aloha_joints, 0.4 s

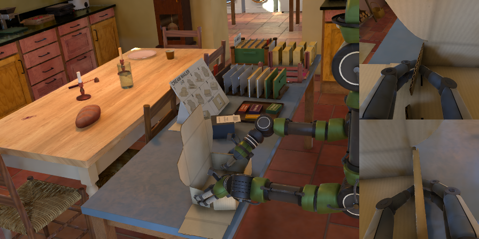R joints -3 -5 96 48 -57 59, 581 -131 29, 71 1 -70, 3 -100 2, 4, tips 0 -11 143, 12 11 146, -12 11 145. L joints -5 -9 96 56 -44 47, 583 125 40, 83 1 -56, 1 -100 -1, 0, tips 0 5 145, 12 -8 147, -12 -10 147. Torso joints 625. Base. Camera 50 1240 915, 42 -81 -41, -90 -41 -11
[-0.087, -0.156, 1.673, 0.972, -0.774, 0.820, 0.00, 0.000, 0.005, 0.145, 0.012, -0.008, 0.147, -0.012, -0.010, 0.147, -0.050, -0.093, 1.679, 0.835, -0.995, 1.022, 0.03, 0.000, -0.011, 0.143, 0.012, 0.011, 0.146, -0.012, 0.011, 0.145, 0.625, 0.000, 0.000, 0.000]

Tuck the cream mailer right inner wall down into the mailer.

[-0.087, -0.151, 1.658, 0.970, -0.777, 0.826, 0.00, 0.000, -0.010, 0.138, 0.012, 0.001, 0.144, -0.012, 0.007, 0.138, -0.043, -0.121, 1.601, 0.966, -0.887, 0.813, 0.00, 0.000, -0.002, 0.139, 0.012, 0.001, 0.142, -0.012, 0.002, 0.142, 0.623, 0.000, 0.000, 0.000]
